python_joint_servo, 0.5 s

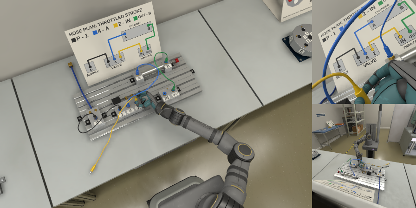R joints 63 112 82 94 -151 5 122, 640 81 934, 36 91 -21, 93 -37 0, 2, tips 16 28 90, 15 47 91, 5 38 53. Torso joints 582. Camera 191 247 2048, 32 -21 -92, -44 -89 4
arm.servo_j([1.097, 1.952, 1.437, 1.642, -2.638, 0.085, 2.123])
arm.gripper.move(0.002)
arm.move_thumb(0.016, 0.028, 0.090)
arm.move_index(0.015, 0.047, 0.091)
arm.move_middle(0.005, 0.038, 0.053)
torso.move(0.582)

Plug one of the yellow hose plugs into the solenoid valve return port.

arm.servo_j([1.106, 1.995, 1.426, 1.634, -2.655, 0.074, 2.098])
arm.gripper.move(0.000)
arm.move_thumb(0.019, 0.052, 0.074)
arm.move_index(0.021, 0.024, 0.072)
